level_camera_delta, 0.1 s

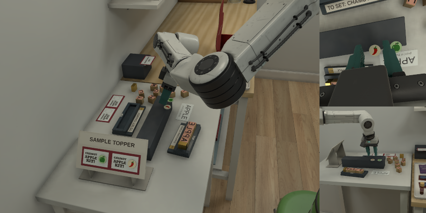R -15 596 853, -33 94 9, 28 0 96, 36. Base. Camera 700, -3 60 80, 100 6 0

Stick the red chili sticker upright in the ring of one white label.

R500517500 B500500500
